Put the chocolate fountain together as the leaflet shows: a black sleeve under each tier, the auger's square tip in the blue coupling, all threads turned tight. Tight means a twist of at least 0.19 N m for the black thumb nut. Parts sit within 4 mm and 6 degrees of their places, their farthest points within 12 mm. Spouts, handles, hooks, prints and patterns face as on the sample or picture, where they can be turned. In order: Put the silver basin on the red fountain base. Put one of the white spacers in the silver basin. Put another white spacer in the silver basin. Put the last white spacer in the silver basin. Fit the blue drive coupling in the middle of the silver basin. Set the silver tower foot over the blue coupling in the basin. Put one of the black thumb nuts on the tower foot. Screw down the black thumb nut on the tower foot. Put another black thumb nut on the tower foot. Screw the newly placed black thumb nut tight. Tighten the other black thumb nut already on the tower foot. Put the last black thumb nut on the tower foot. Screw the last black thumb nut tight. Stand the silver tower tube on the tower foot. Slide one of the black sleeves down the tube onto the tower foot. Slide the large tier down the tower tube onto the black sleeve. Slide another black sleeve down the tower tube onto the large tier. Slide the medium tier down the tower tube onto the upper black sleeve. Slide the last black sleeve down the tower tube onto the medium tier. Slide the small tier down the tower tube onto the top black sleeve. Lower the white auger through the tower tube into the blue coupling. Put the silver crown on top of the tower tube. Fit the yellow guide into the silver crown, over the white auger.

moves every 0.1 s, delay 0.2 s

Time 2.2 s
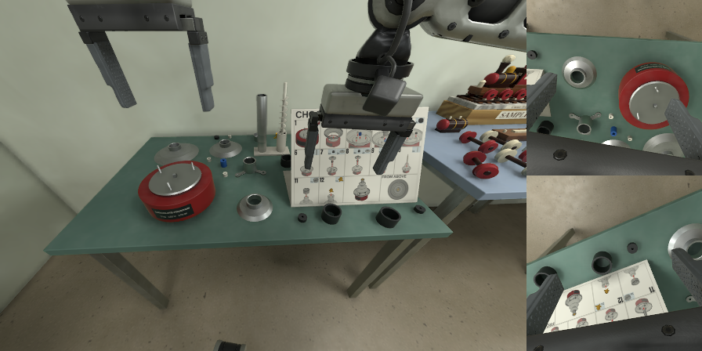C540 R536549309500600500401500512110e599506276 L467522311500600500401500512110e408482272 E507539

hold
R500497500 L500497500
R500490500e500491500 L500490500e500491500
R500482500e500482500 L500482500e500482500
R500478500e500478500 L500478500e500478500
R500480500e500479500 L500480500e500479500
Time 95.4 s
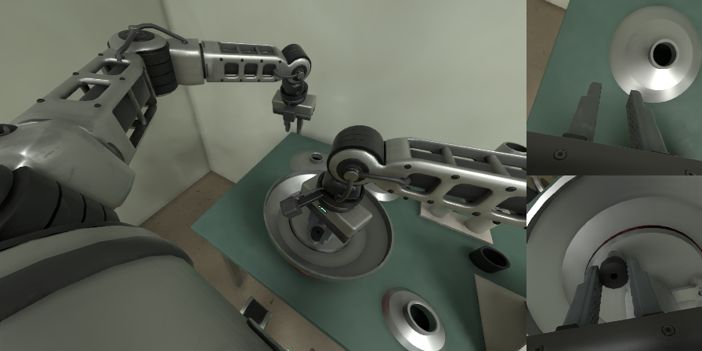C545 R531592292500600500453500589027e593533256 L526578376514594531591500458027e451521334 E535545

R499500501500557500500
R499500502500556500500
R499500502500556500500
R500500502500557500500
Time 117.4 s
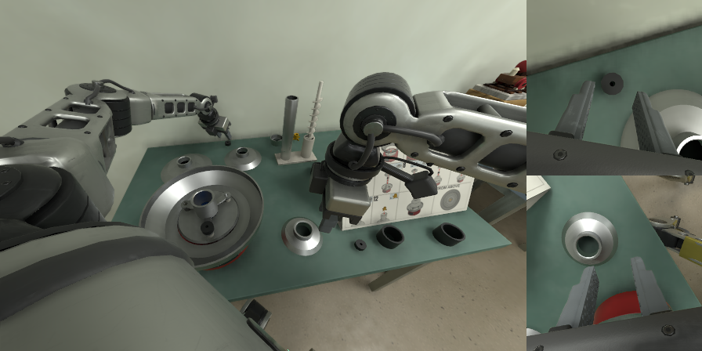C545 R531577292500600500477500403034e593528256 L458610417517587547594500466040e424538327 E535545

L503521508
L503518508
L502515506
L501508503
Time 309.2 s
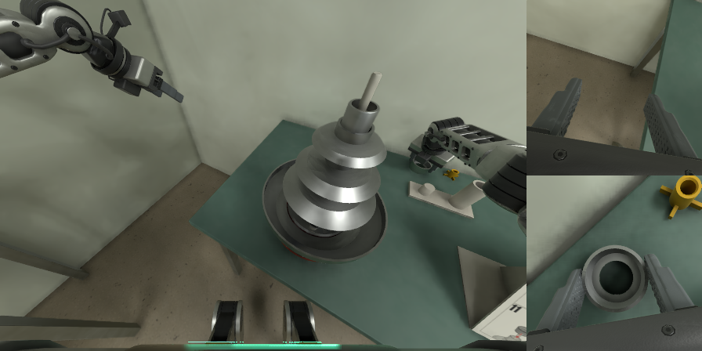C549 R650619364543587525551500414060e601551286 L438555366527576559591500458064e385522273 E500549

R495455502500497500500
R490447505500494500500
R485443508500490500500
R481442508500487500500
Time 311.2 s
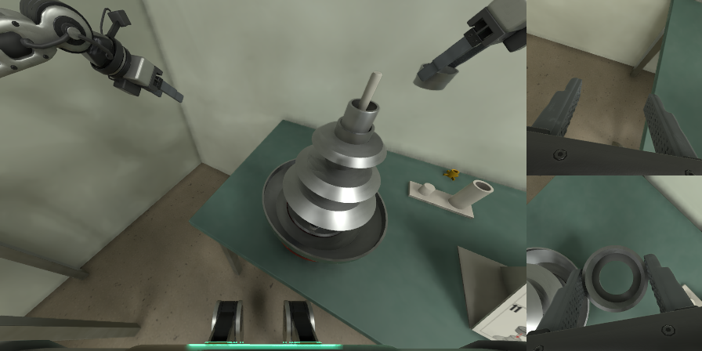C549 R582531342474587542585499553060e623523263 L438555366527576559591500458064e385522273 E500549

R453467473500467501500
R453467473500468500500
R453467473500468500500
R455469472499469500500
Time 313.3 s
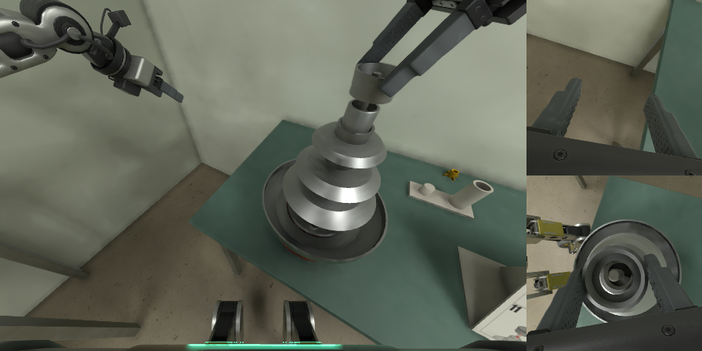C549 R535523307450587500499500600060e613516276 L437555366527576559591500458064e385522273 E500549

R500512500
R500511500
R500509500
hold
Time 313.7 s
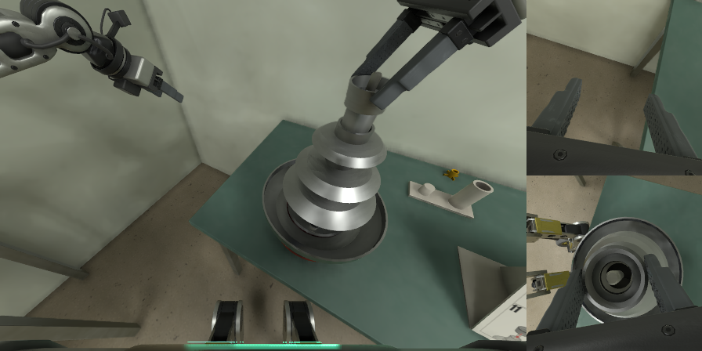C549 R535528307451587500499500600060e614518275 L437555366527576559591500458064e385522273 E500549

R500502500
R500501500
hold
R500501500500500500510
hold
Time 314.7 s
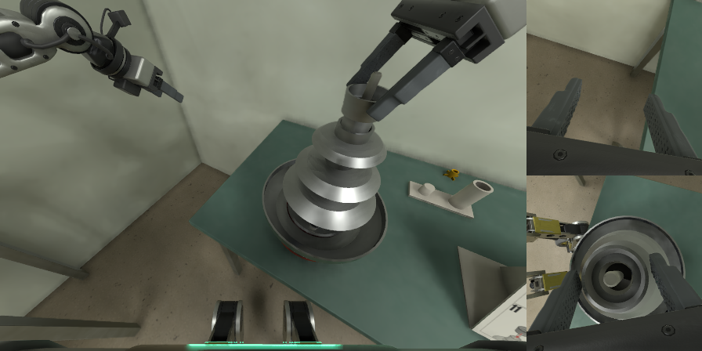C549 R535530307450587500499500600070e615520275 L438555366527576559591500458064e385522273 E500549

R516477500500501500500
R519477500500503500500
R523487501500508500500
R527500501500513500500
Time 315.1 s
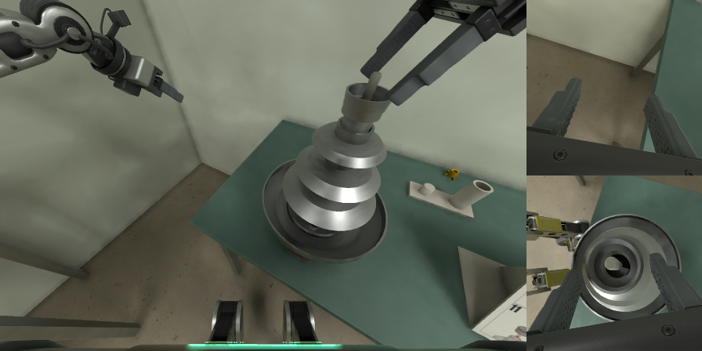C549 R539524307450587500500500600070e615518274 L438555366527576559591500458064e385522273 E500549

R535511502500520501500e522507465
R542518503500525501500
R547521503501529501500
R550523503501530501500
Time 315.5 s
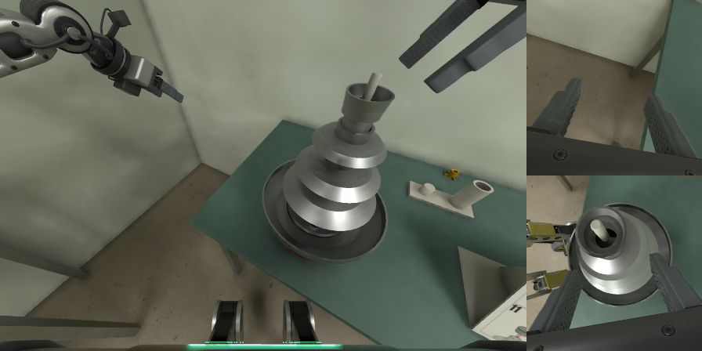C549 R551522307451586509519500598070e621519264 L438555366527576559591500458064e385522273 E500549

R551523503501531501500
R552523503501531501500
R552522503501531501500
R553522502501530501500
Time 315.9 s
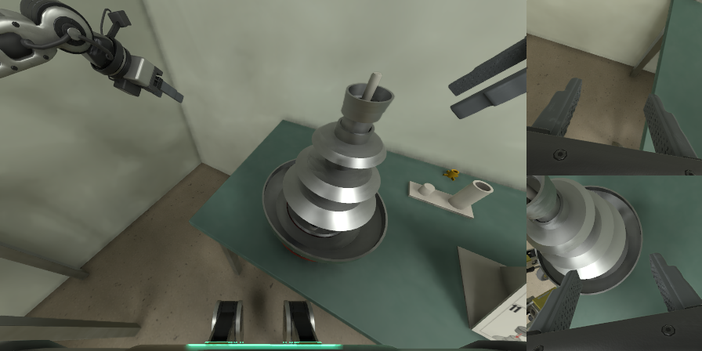C549 R572532309458585531559500581070e630525243 L437555366527576559591500458064e385522273 E500549

R553523502501530500500
R553523501501531500500e498505466
R554522501501531500500e497504471
R554522501502531500500e496503475
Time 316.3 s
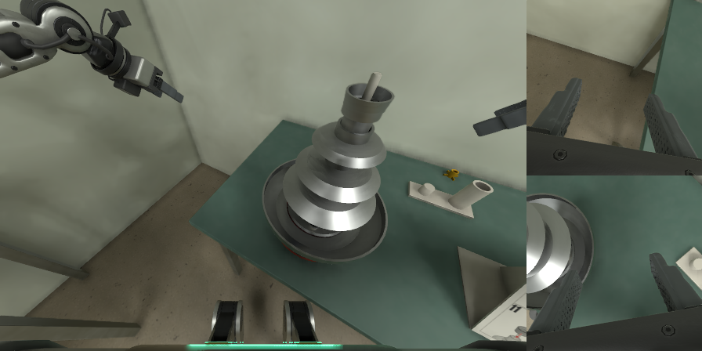C549 R595542310475584548589500546070e631529223 L437555366527576559591500458064e385522273 E500549

R554523500502531500500e497501480
R554522499501531500500
R554522499501531500500
R553522499502530499500
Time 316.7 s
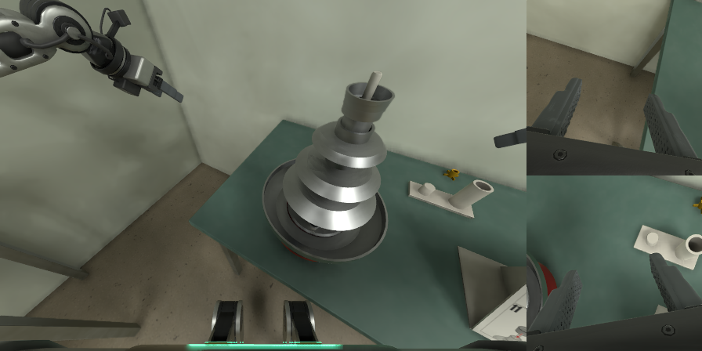C549 R618551310499583556600500501070e629530212 L437555366527576559591500458064e385522273 E500549

R548520498502527499500
R541517498501523499500
R530512499500517499500
R519508499500512500500
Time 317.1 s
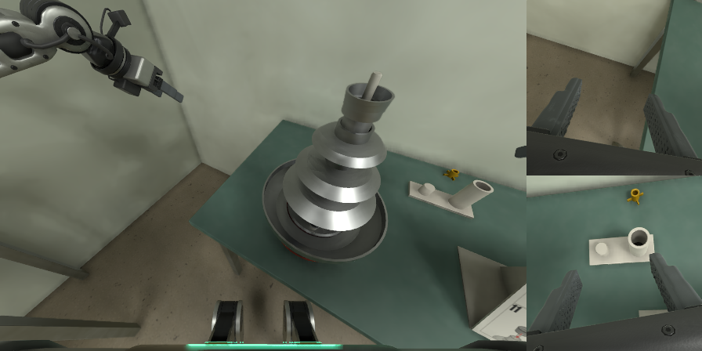C549 R640561310524582553591500459070e628528210 L438555366527576559591500458064e385522273 E500549

R509504499
hold
R500500501500500499500
hold
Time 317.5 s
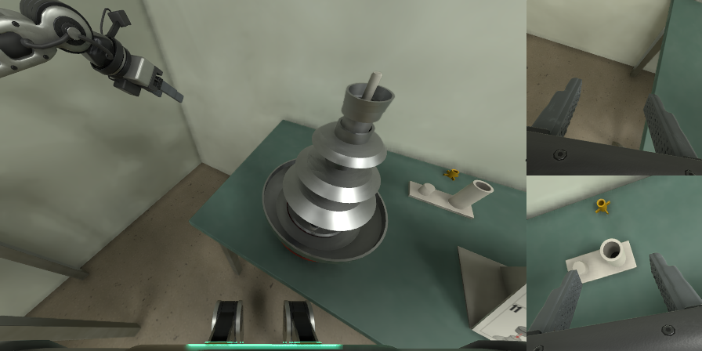C549 R650564309533581547582500442070e629528211 L438555366527576559591500458064e385522273 E500549

hold
B500500501
B500500510
B500500527
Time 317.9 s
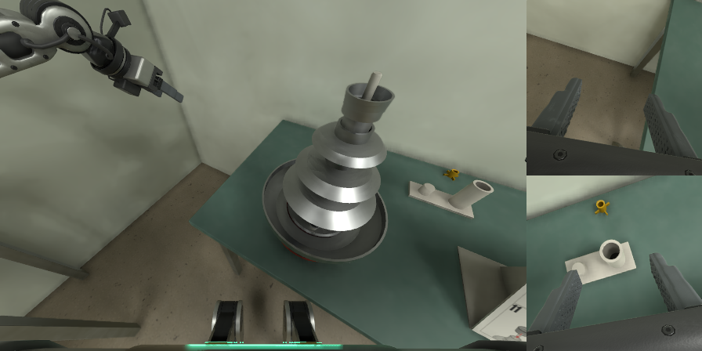C549 R650565309534581547582499442070e629528211 L437555366527576559591500458064e385522273 E500549

R499500501 L499500500 B500500545
L498500500 B500500556
R499500501 L498500499 B500500561
B500500558
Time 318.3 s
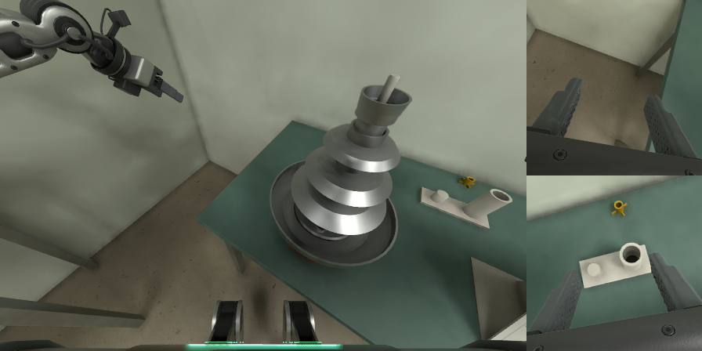C549 R650565309534581548582500442070e629528212 L437555366527576559591501458064e385522273 E500549

B500500547
B500500530
R501500499 L502500501 B500500512
R501500498 L503500501
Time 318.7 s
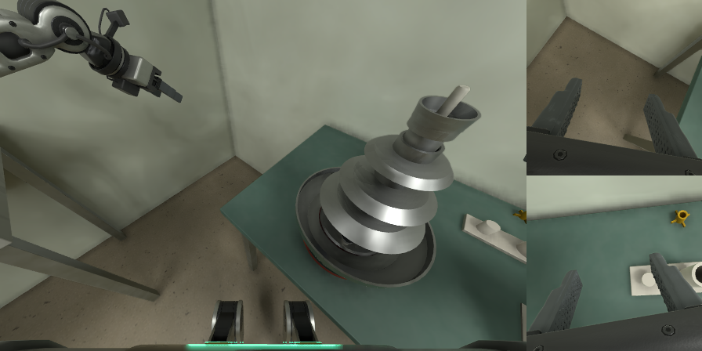C549 R650565310534581547582499442070e629528212 L437555366527576559591500458064e385522272 E500549

Re500503498
hold
hold
R501501500500501500500
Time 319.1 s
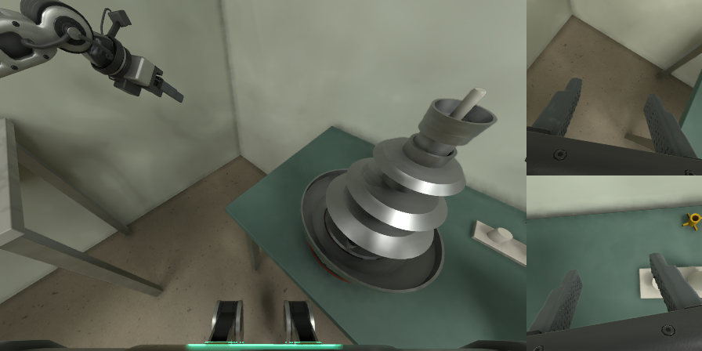C549 R650565309534581547582499442070e629528211 L438555366527576559591500458064e385522273 E500549

R506505499500504500500
R514510499500508500500
R523517499501513500500
R532524498501518499500
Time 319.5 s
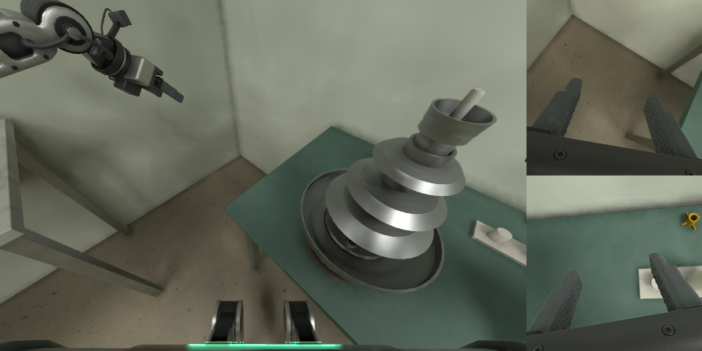C549 R651565309535581547580499440070e629528212 L438555366527576559591500458064e385522273 E500549

R540530496501523499500
R544534496500526499500
R546535496501527499500
R546535495501528499500
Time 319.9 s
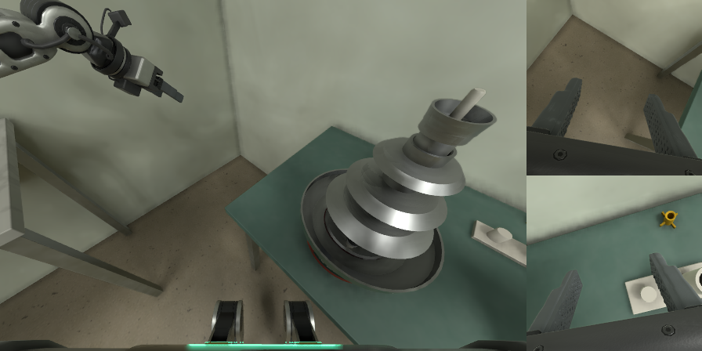C549 R664575308546580537563500422070e630528216 L438555366527576559591500458064e385522273 E500549

R546535494501528499500
R544535495500527499500
R539535496500522499500
R532533498500516499500
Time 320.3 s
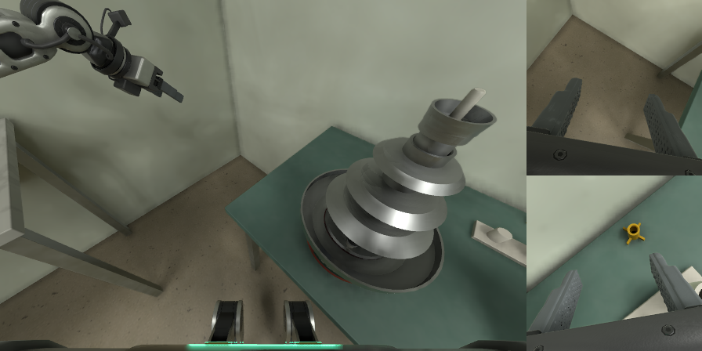C549 R683590306558580516526500404070e631530230 L438555366527576559591500458064e385522273 E500549

R523527498500509499500
R514520499
R506511500
hold
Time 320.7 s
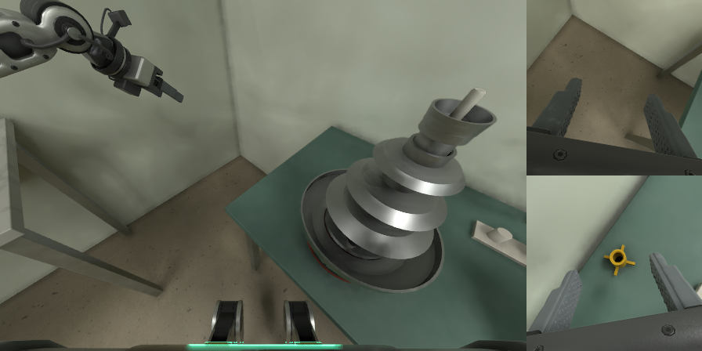C549 R697604305561579501502500400070e629536246 L438555366527576559591500458064e385522273 E500549

hold
hold
R505507500500501500496
R509515500
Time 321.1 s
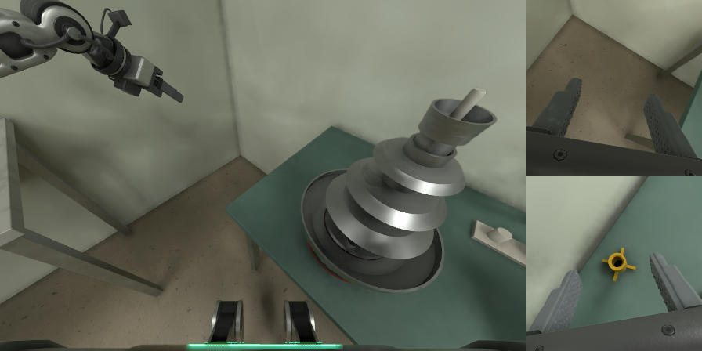C549 R699607305562579501502500400070e628537248 L438555366527576559591500458064e385522273 E500549

R510520500500500500496
R511519500
R510516500500500500496
R507513501
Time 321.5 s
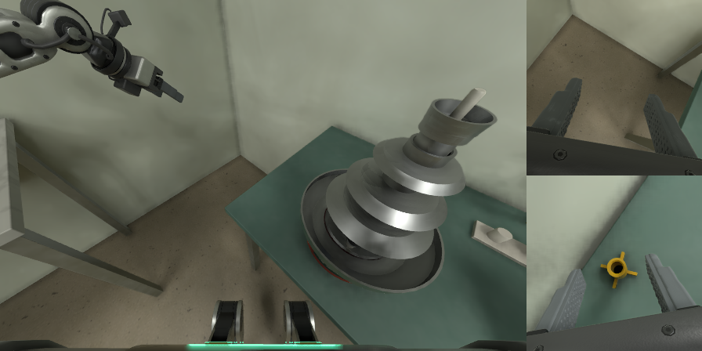C549 R702612305562579500501500400062e627541253 L438555366527576559591500458064e385522273 E500549

R504508500500500500496
hold
R500500500500500500496
hold
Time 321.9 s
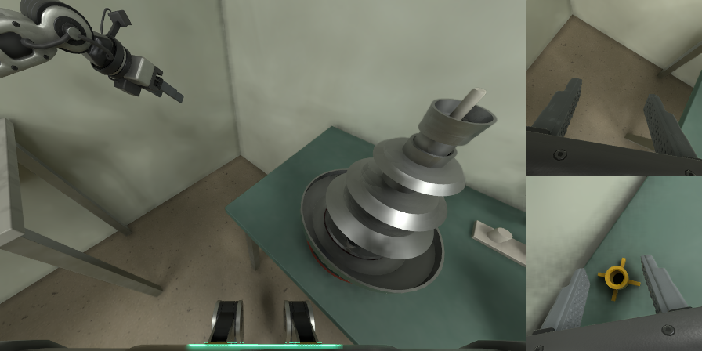C549 R705618305561579500501500400054e623547259 L438555366527576559591500458064e385522273 E500549

R500500500500500500496
hold
R500500500500500500496
hold
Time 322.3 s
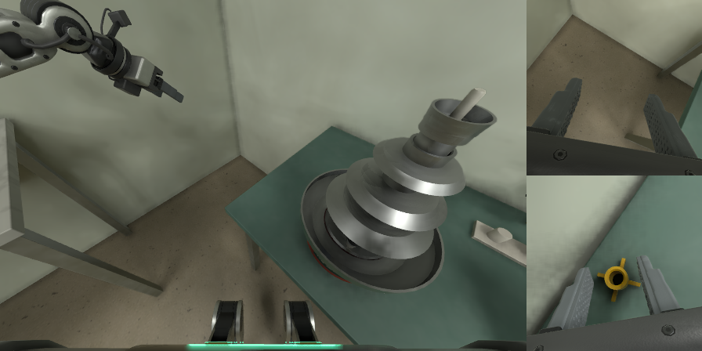C549 R705618305561579500501500400046e623547259 L438555366527576559591500458064e385522273 E500549

R500500500500500500496
hold
R500500500500500500496
hold
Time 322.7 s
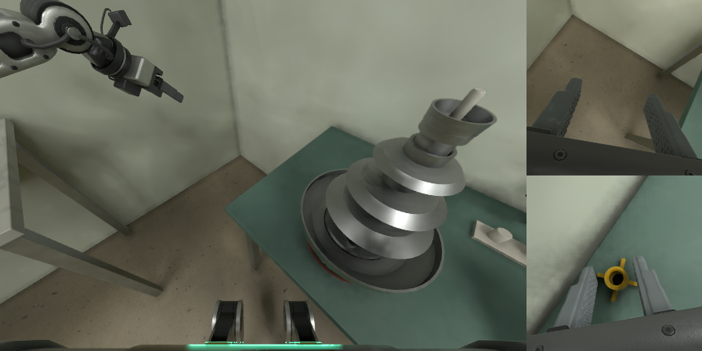C549 R705618305561579500501500400038e623547259 L438555366527576559591500458064e385522273 E500549

R500500500500500500496
hold
R500500500500500500496
hold
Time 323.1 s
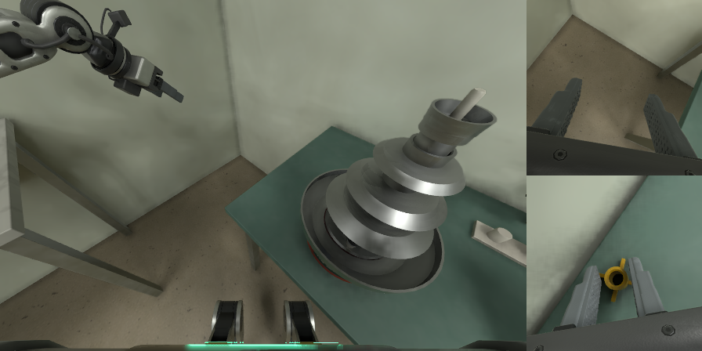C549 R705618305561579500501500400030e623547259 L438555366527576559591500458064e385522273 E500549

R500500500500500500496
hold
R500500500500500500496
hold
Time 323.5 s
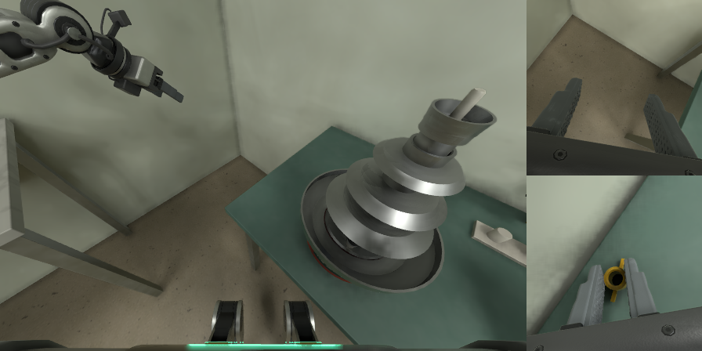C549 R705618305561579500501500400022e623547259 L438555366527576559591500458064e385522273 E500549

hold
hold
R500496500500500500496
R500485500
R499472501500499500500
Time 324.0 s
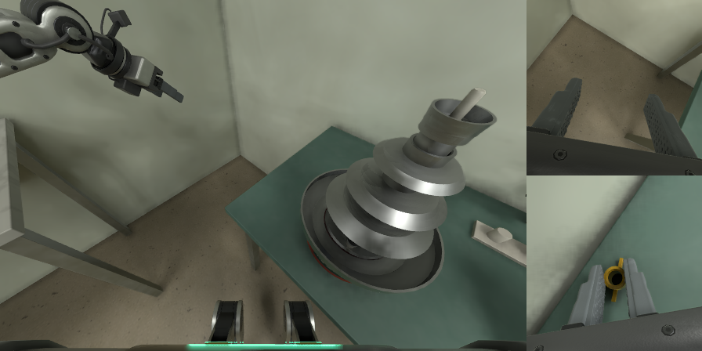C549 R705618305561579500501500400020e623547259 L438555366527576559591500458064e385522273 E500549

R495460502500495500500
R490452505500490500500
R484447508501483500500
R479446511501479500500
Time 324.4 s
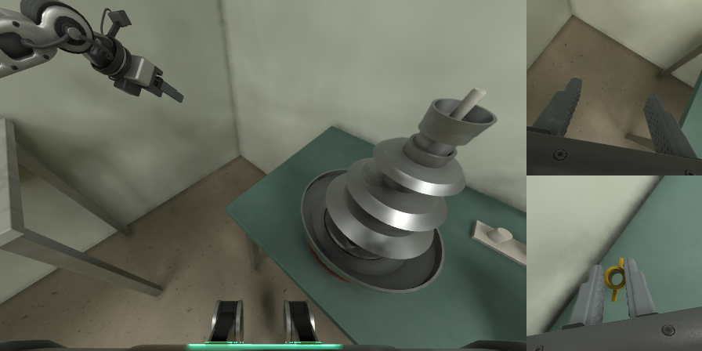C549 R704604306561579503506500400020e627539252 L438555366527576559591500458064e385522273 E500549

R476445511500477500500
R475445512500476500500
R474445512500475500500
R470447511500474500500
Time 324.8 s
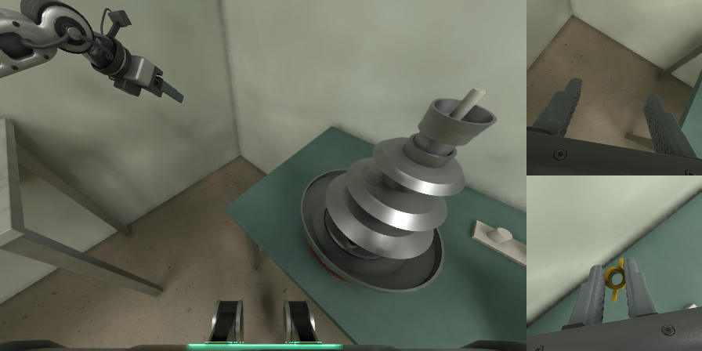C549 R695581310558579522536500407020e631531235 L438555366527576559591500458064e385522273 E500549

R463451508500473500500e499502481 Le499500500
R456456504500472500500
R450463501500471501500
R445470498499470501500
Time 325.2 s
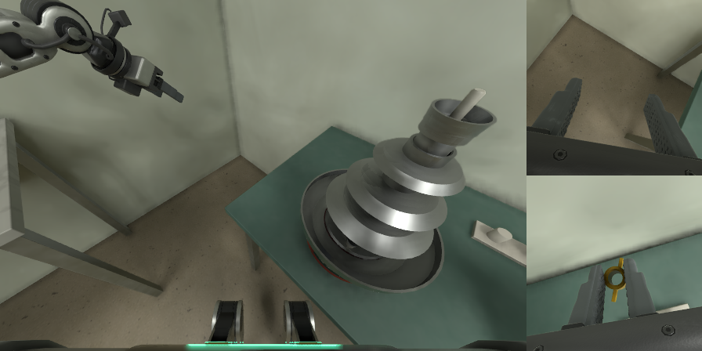C549 R680559314545578543569500427020e631529225 L438555366527576559591500458064e385522273 E500549

R441475496500470500500
R439477495500470500500
R439478494500470501500
R438478494499470501500e499505499
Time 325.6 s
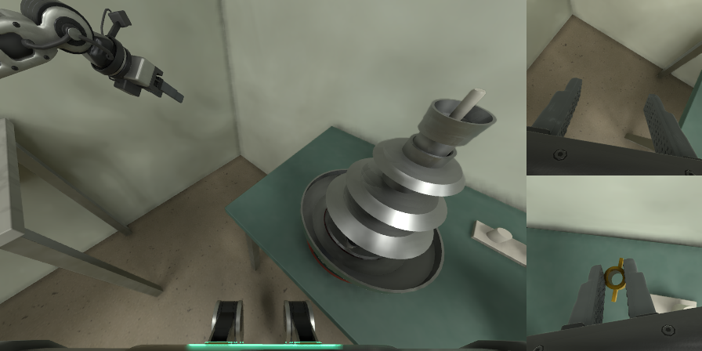C549 R657546312524578558593499463020e630531216 L438555366527576559591500458064e385522273 E500549

R438478493499470501500
R438477493499470501500
R438477493500470501500
R438477492500470501500
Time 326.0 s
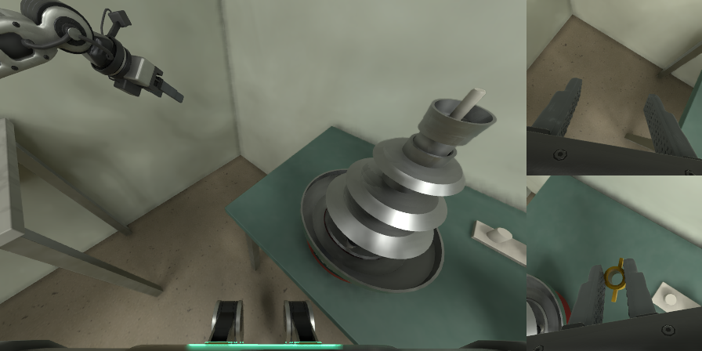C549 R631536309497579562600499506020e630532214 L438555366527576559591500458064e385522273 E500549

R438477492499470501500
R438477491499470501500
R439477491499470501500
R439477490500470501500
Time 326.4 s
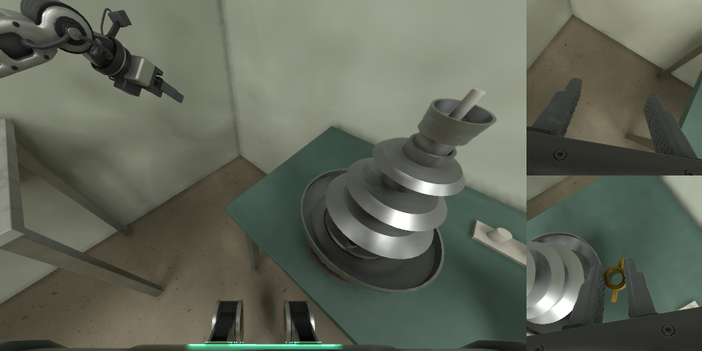C549 R605526305471579554588499548020e631530220 L438555366527576559591500458064e385522273 E500549

R439477489500470501500
R441477489499470501500
R445478489499472501500e492481542
R451482490500475500500e491483536
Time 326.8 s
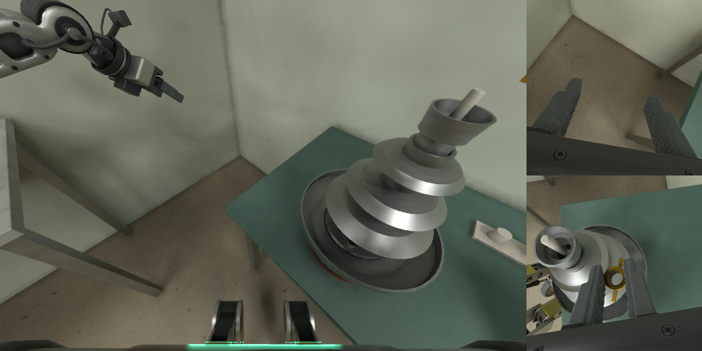C549 R579516300450579536558499581020e631526235 L438555366527576559591500458064e385522273 E500549

R461488492500480500500e491486528
R473496495500486501500
R485506497500493501500
R494511498500497500500
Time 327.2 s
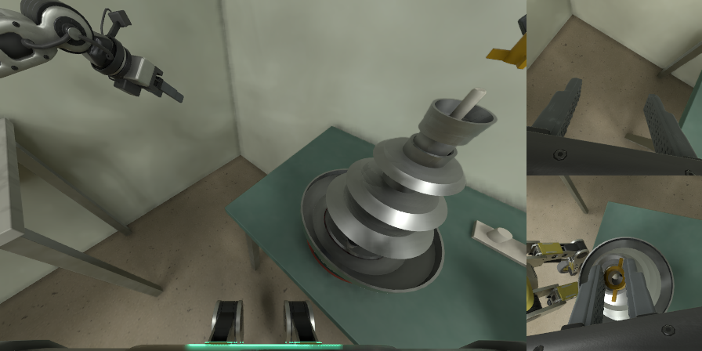C549 R560509296442579517528500596020e627518251 L438555366527576559591500458064e386522273 E500549

R499508500500499500500
hold
R500500500
hold
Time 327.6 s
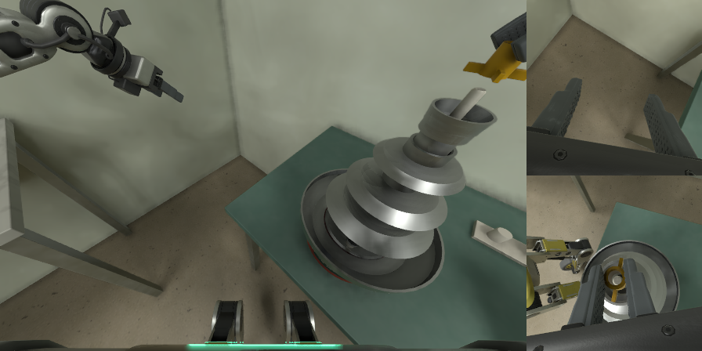C549 R557512296440579514523500597020e627519252 L438555366527576559591500458064e385522273 E500549

R500501499500501500500
R500505499500505500500
R500509499500507500500
R499511499500505500500
R500513500
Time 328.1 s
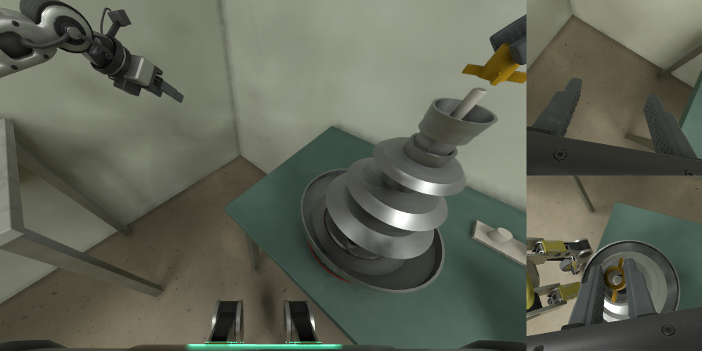C549 R557513295441579516526500597020e627519250 L438555366527576559591500458064e385522273 E500549

R500513500499501500500
R500513500
R500513500
R500513500
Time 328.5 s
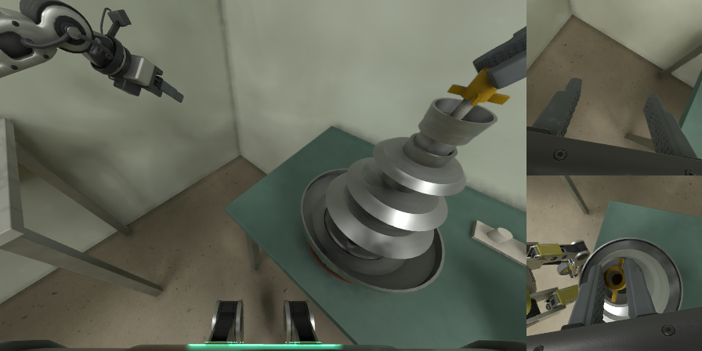C549 R557518295442579519531500595020e629522247 L438555366527576559591500458064e385522273 E500549

R500512500
R500510500
hold
hold
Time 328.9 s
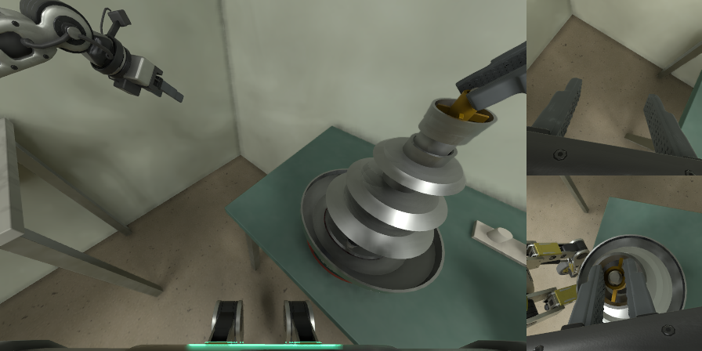C549 R557524295442579519531500595020e629523244 L438555366527576559591500458064e385522273 E500549

hold
R500501500500500500511
hold
hold
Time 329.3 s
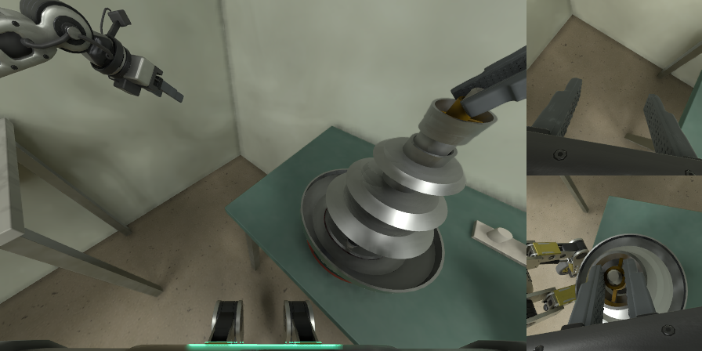C549 R557525295442579518531500595020e630524243 L438555366527576559591500458064e385522273 E500549

hold
R503496500
R510486497
R516478491
R520475480
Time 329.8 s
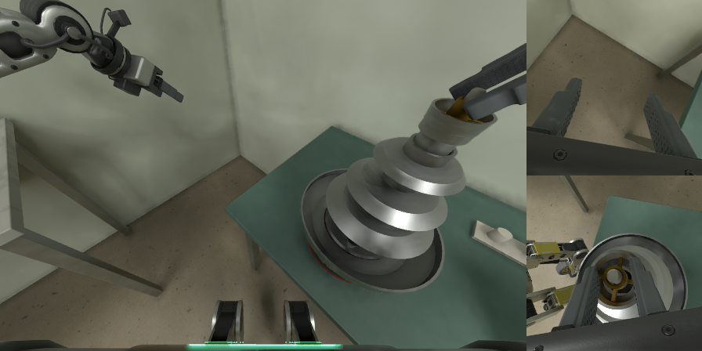C549 R557525295442579518531500595031e630524243 L438555366527576559591500458064e385522273 E500549

R521476467
R520479454
R518483452500500500500
R513488460
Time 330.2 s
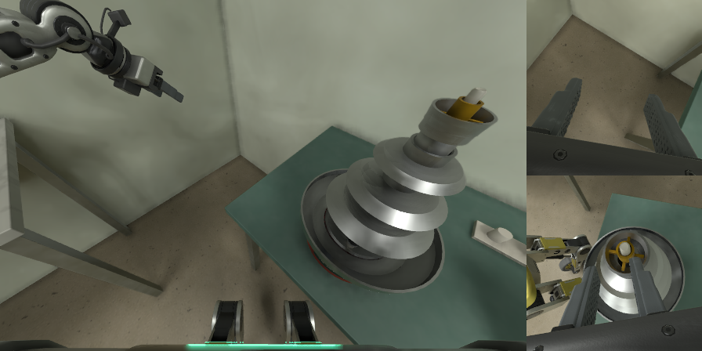C549 R565515287442579519531500595031e630524239 L438555366527576559591500458064e385522273 E500549

R508492474
R503497488
R501499497
hold
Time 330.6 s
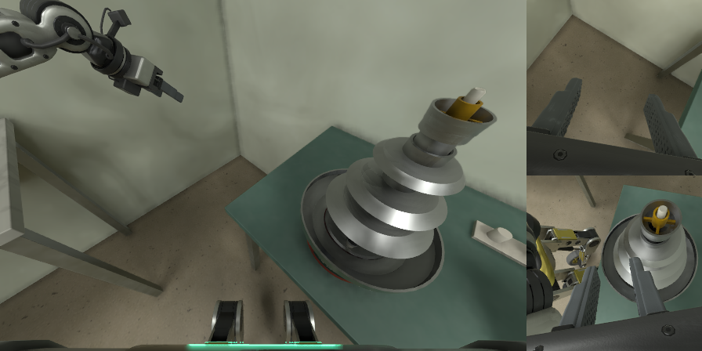C549 R571509270442579519531500595031e631526231 L438555366527576559591500458064e385522273 E500549

R500500500
E494498
E474492
E442483
E411474
